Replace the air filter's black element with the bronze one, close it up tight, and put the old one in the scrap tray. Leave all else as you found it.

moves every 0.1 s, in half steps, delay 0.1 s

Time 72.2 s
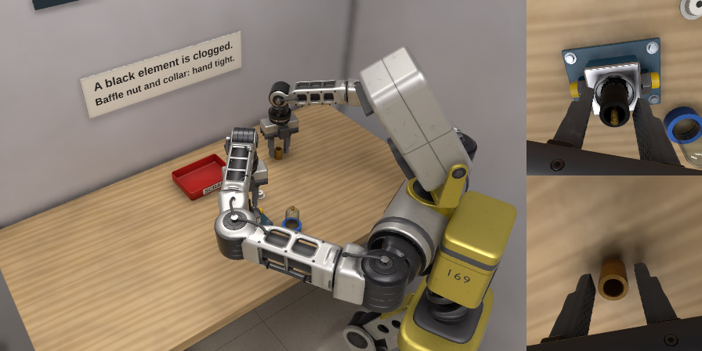C540 R516757580501600500594500535031e584691562 L491743505500600500597500526037e489694433

hold
hold
R500500500500500500495 L500500500500500500494
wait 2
R500486500501496502500 L500486500500496500500
R499472498501492502500 L500468500500492500500e499478498
R496452488500484500500e501490502 L500440500500488500500e501462502
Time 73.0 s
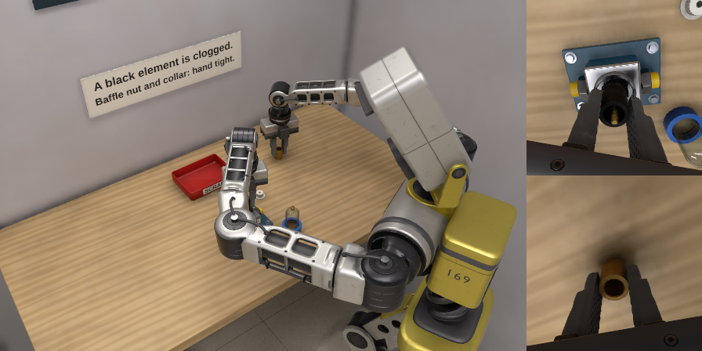C540 R516756580500600500593500536025e585690562 L491742505500600500596500527025e489693433

R492442473499478498500e498472497 L498422497500484500500
R485448448500476500500 L491426489500482500500
R477458424500476500500 L479448476500482500500
R472464411500476500500 L457476454500482500500
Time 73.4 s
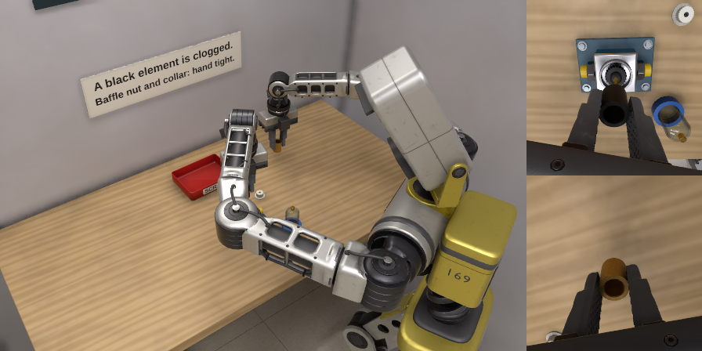C540 R514745574500600500587500549025e585685562 L490728504500600500593500537025e489685433

R469464408500476500500 L440498435500482500500
R469464408497476500500 L430508425500480500500
R471464406497476500500 L428510422500480500500e480504432
R471466406500474500500 L428510422500482500500e485502428
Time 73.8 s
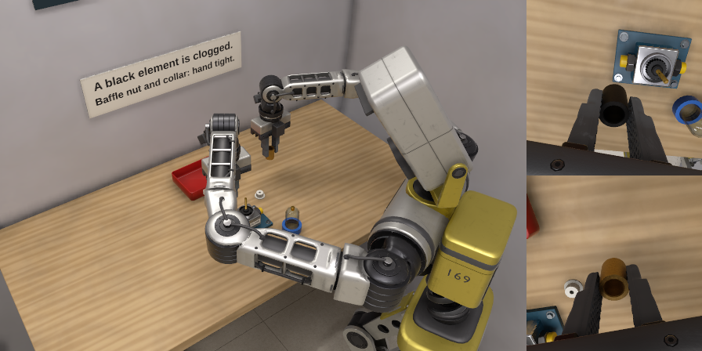C540 R507737554500600500577500564025e579681559 L479725491500600500587500550025e485686421

R471466406500474500500 L429508421500482500500
R469464408500476500500 L429510421500482500500
R471466409500476500500e460476460 L428510422498482501500
R472466408500476500500 L430510425498482501500
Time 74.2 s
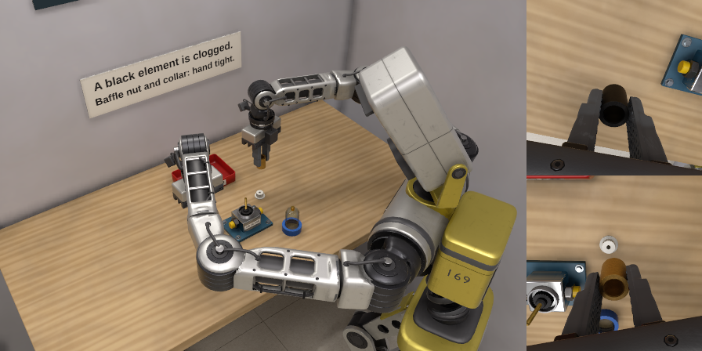C540 R501730534500600500563500578025e570678552 L463727474500600501579500562025e482687406

R472466408500476500500 L438510432500482500500
R473470412500476500500 L454506450500486500500
R473478419498474501500 L471502469500490500500
R481504439498476501500 L486500485
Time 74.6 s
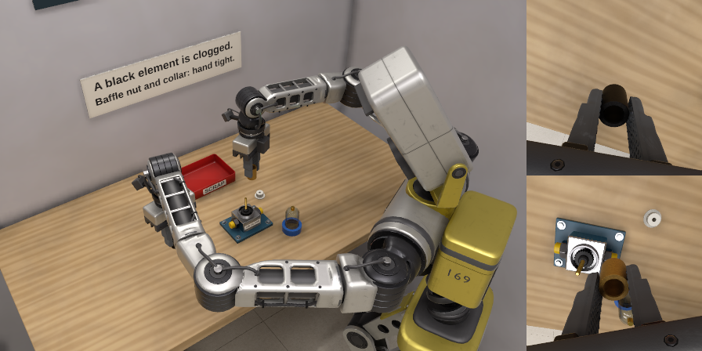C540 R494722514500600500548499588025e561673542 L449729460500600500570500571025e482688397

R487528460500478500500
R493536480500484500500
R497530492500490500500 L501500502
R500518500498494501500
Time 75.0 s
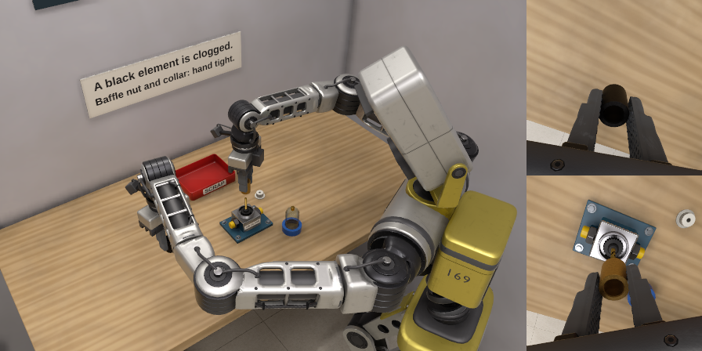C540 R491726504500600500533500594025e556675536 L448729458500600500569500572025e482688396

hold
R501500502500500500500
hold
R500502500
R500510500
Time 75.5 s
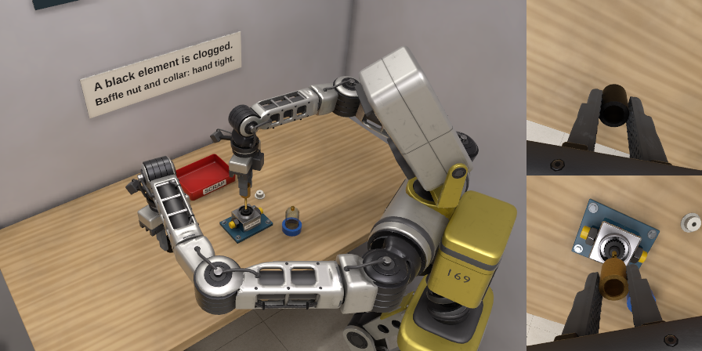C540 R491729504500600500531500595025e556677537 L448729458500600500569500572025e482688396

R500520500
R500534500
R500542500
R500542500
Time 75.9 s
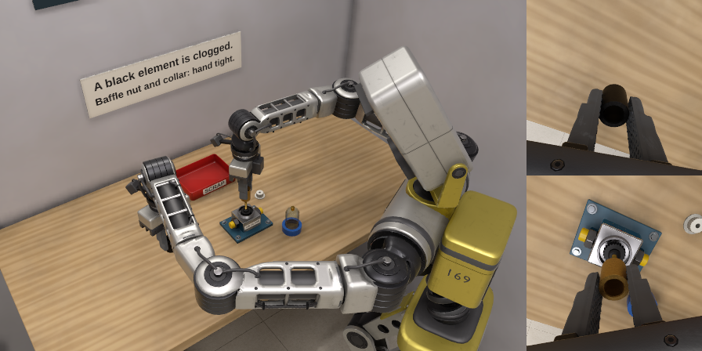C540 R491733504500600500531500595025e556679537 L448729458500600500569500572025e482688396

R500534500
R502524499
R502518499
R500514500
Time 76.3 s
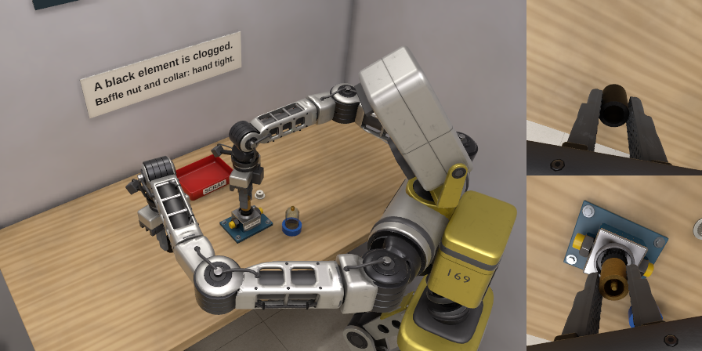C540 R491740504500600500531500595025e555682537 L448729458500600500569500572025e482688396

R498510501
hold
hold
R502502499500500500517
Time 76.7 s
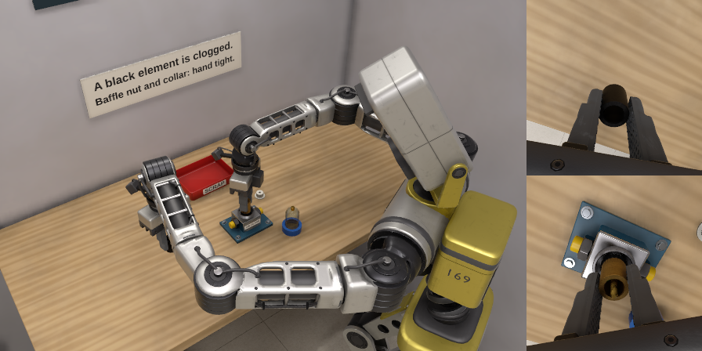C540 R491743504500600500531500595025e555684537 L448729458500600500569500572025e482688396

hold
hold
hold
R500496500
R500486500500502500500
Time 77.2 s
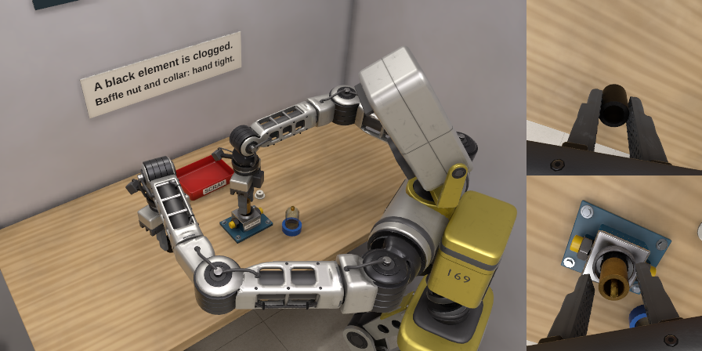C540 R491743504500600500531500595042e555684537 L448729458500600500569500572025e482688396

R498468501500504500500
R500442503500506500500
R503426508500508500500
R511436521500508500500
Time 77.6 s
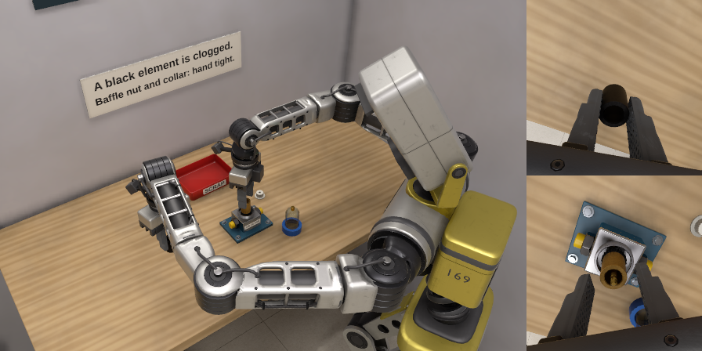C540 R491736504500600500533500594042e556680537 L448729458500600500569500572025e482688396

R520462540500508500500
R532498561500510500500e536492543
R537526578500510500500e547506555
R542544584500508500500e552520558
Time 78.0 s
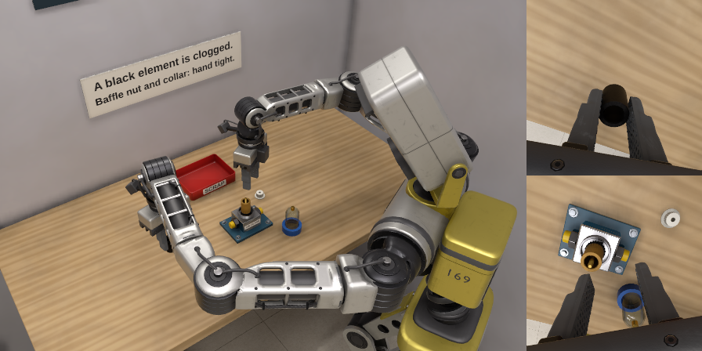C540 R495728513500600500540500592042e561676543 L448729458500600500569500572025e482688396

R539556581500508500500e550528552
R532570561500510497500e535534536
R520576540500508497500e521532521
R510564520500506500500e513530513
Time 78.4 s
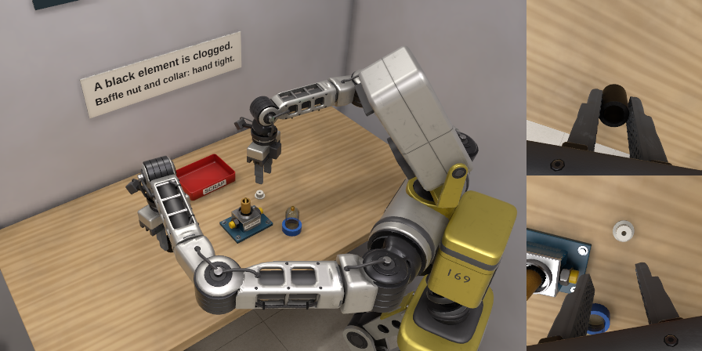C540 R504739529500600500546500589042e571681554 L448729458500600500569500572025e482688396

R503542508e504518505
R501520502500502500500e500506500
Re500502500
hold
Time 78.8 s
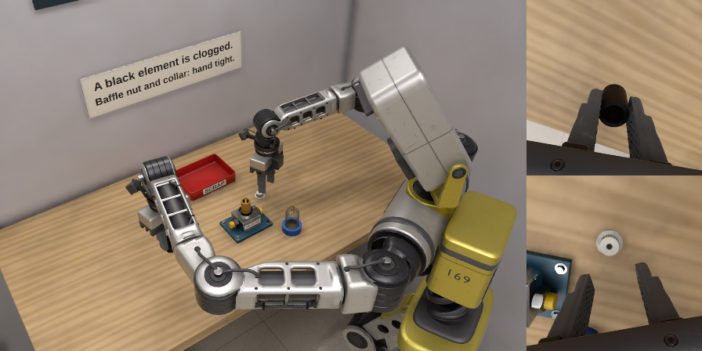C540 R505749532500600500548500588042e573685555 L448730458500600500569500572025e482688396

R500500500
R497502500
R492510503
R486520508
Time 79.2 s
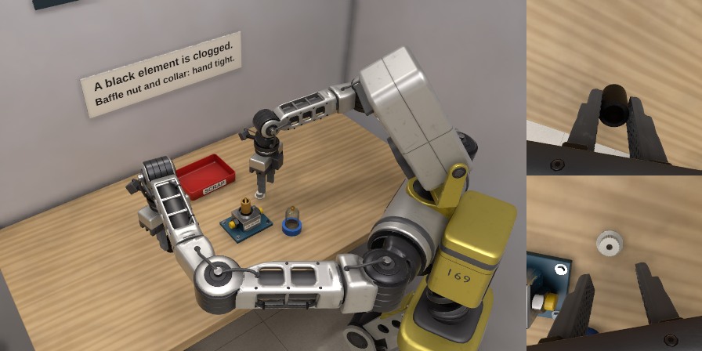C540 R505749532500600500549500587042e572686555 L448729458500600500569500572025e482688396

R480534510
R479540511500502500493
R486534508
R495524504
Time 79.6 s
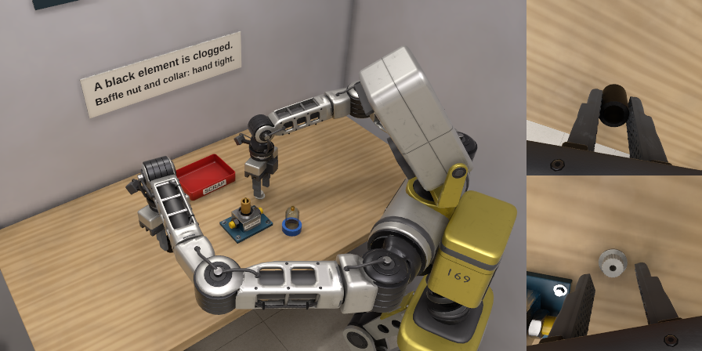C540 R501756534500600500549500587035e570689553 L448729458500600500569500572025e482688396

R500512500
R500506500
hold
hold
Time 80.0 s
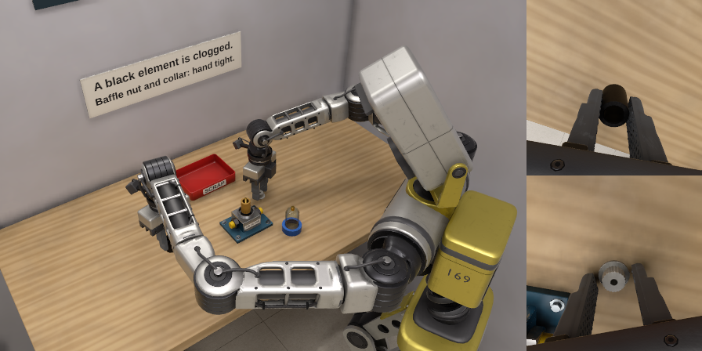C540 R500759534500600500549500587035e569691553 L448729458500600500569500572025e482688396

R502500499500500500480
hold
R500498500
hold
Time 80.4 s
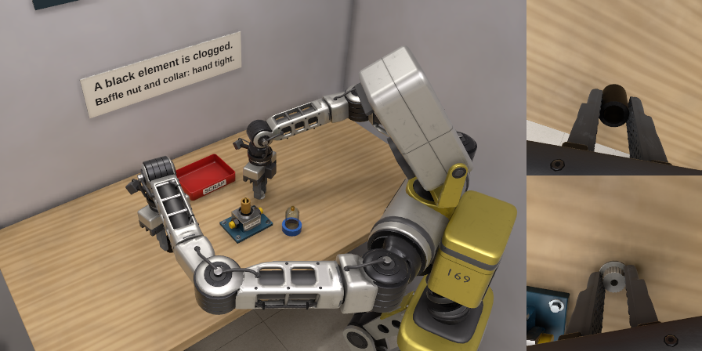C540 R501759534500600500549500587021e569691553 L448729458500600500569500572025e482688396

R500500500500500500492
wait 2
R500488500500496500500
R499470498500490500500
R498444497500482500500
R497424490500476500500
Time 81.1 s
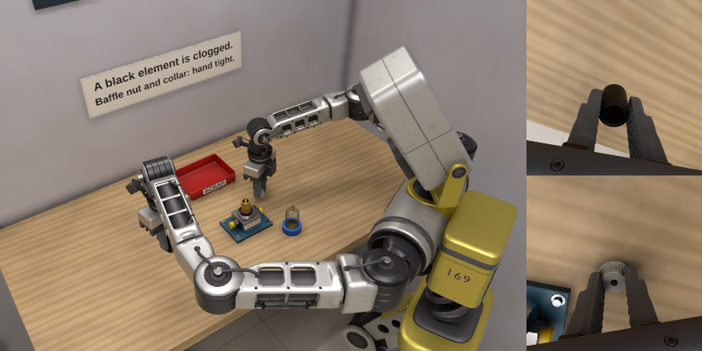C540 R500756534500600500546500589021e569690553 L448729458500600500569500572025e482688396

R492412476500474500500
R488412461500472500500
R483418445500472500500
R480428435500472500500
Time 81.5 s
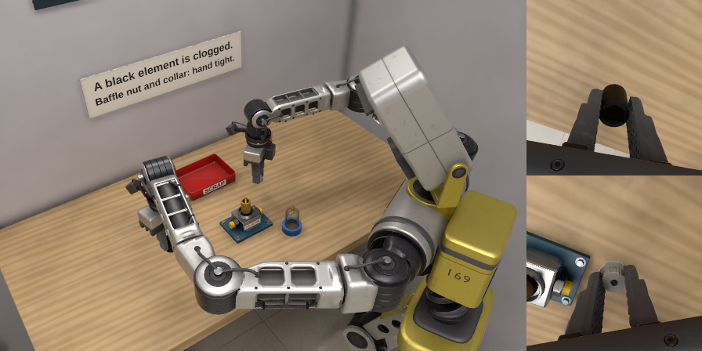C540 R499739529500600500529500596021e568682551 L448729458500600500569500572025e482688396

R477434427500472500500
R477442427500472500500
R480462432500472500500
R483486442500472500500
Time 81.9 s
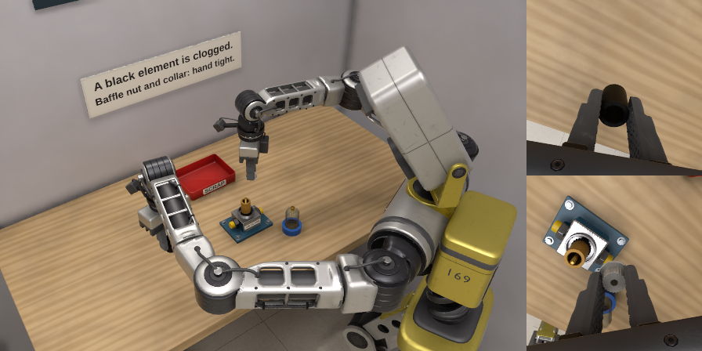C540 R494724514500600500508500600021e560675542 L448729458500600500569500572025e482688396

R487522460500474500500
R492548476500476500500
R497548490498480501500
R499534496498488501500
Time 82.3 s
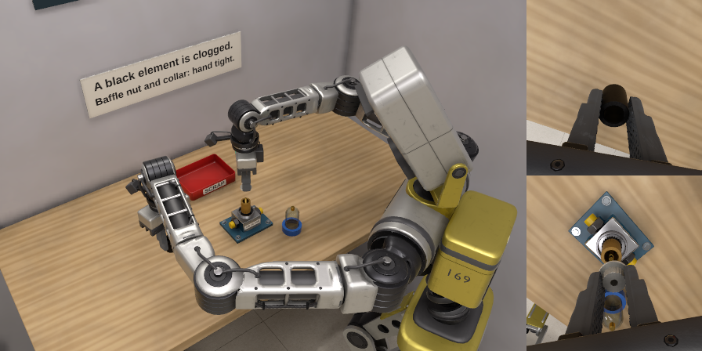C540 R491727505500600500488500599021e556677536 L448729458500600500569500572025e482688396

R500518500500494500500
hold
hold
hold
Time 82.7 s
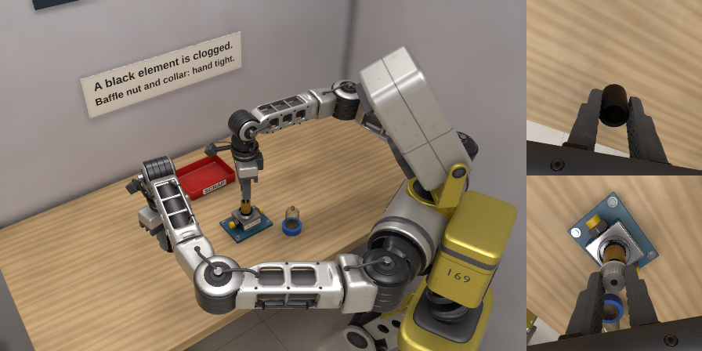C540 R491732504500600500482500598021e555679537 L448729458500600500569500572025e482688396

R500504500
R500510500
R500514500
R500512500
R500512500
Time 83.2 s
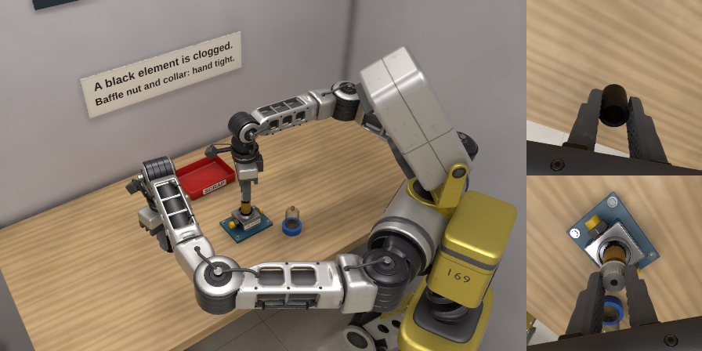C540 R491734504500600500482500598021e555680537 L448729458500600500569500572025e482688396

R500510500
hold
hold
R500502500500550500500e503492500
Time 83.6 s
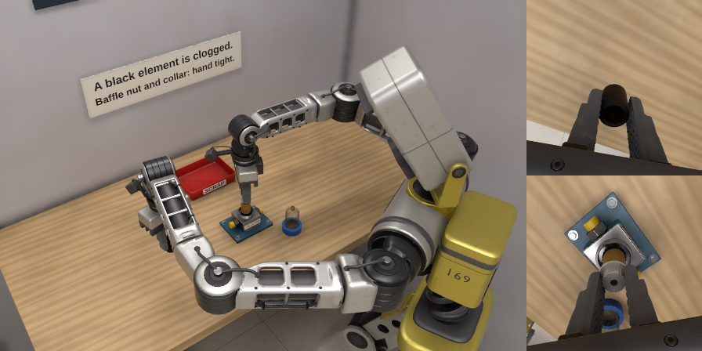C540 R491735504500600500482500598021e555681537 L448729458500600500569500572025e482688396

R500502500500600500500
R500502500500618500500
R500502500500620500500
R500502500500622500500
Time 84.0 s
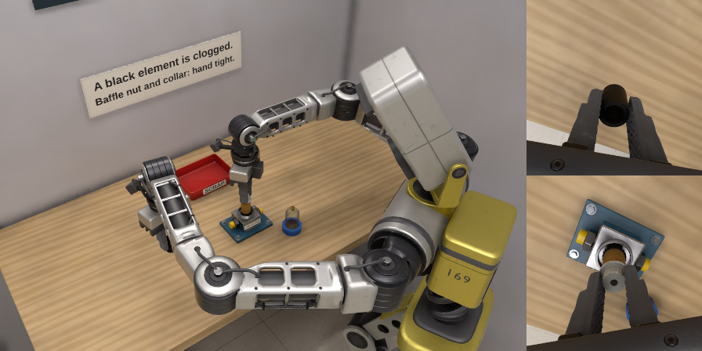C540 R491735504500600500539500592021e555680537 L448729458500600500569500572025e482688396

R500502500500620500500
R500502500500620500500
R500502500500620500500e499484496
R500502500500620500500
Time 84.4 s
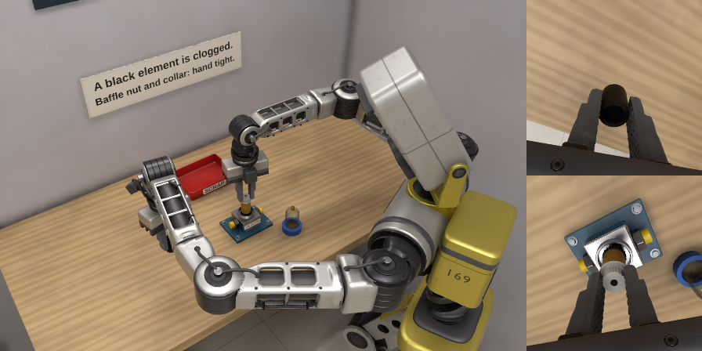C540 R491735504500600500596500527021e556678537 L448729458500600500569500572025e482688396

R500502500500620500500
R500502500499622498500
R500502500499622498500
R500502500500620500500
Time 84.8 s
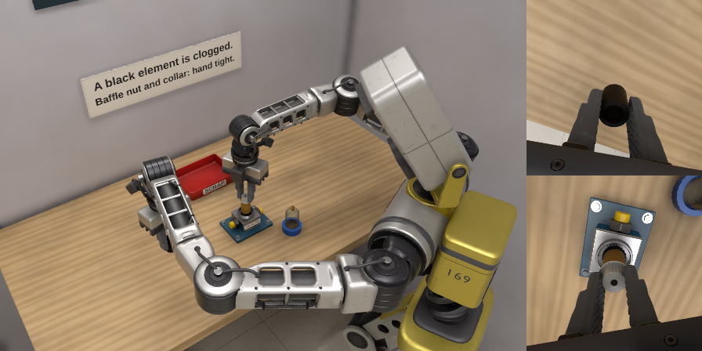C540 R491736504500600500581500442021e556675536 L448729458500600500569500572025e482688396

R500502500500620500500
R500502500499620498500
R500502500499620498500e501480492
R500502500500620500500
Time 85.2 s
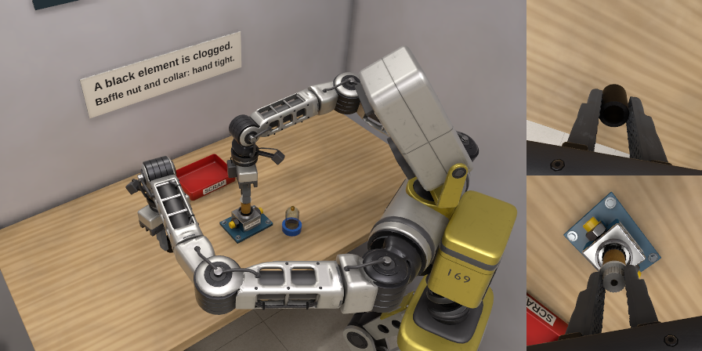C540 R491736504500600500505500400021e556673535 L448729458500600500569500572025e482688396

R500502500502620499500
R500502500499620498500
R500502500500622500500
R500502500500622500500
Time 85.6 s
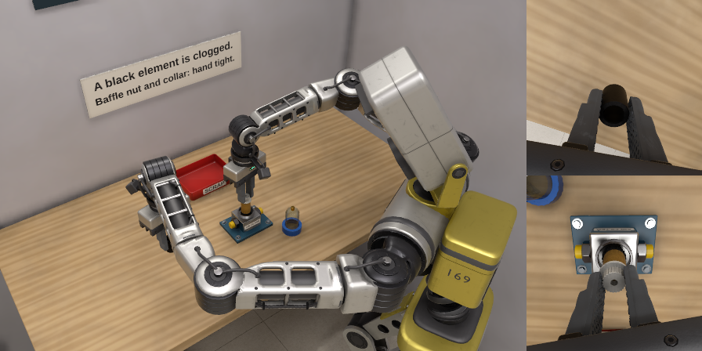C540 R491736504500600500425500433021e556669534 L448729458500600500569500572025e482688396

R500502500500620500500
R500502500499620498500
R500502500499618498500
R500502500500600500500
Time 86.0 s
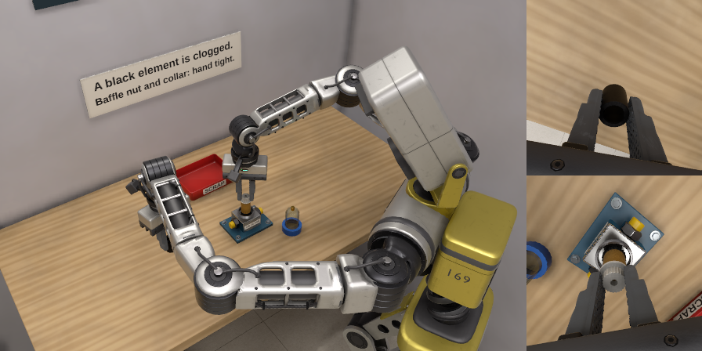C540 R491736504500600500402500517021e556666532 L448729458500600500569500572025e482688396

R500502500500576500500
R500502500500544500500
hold
hold
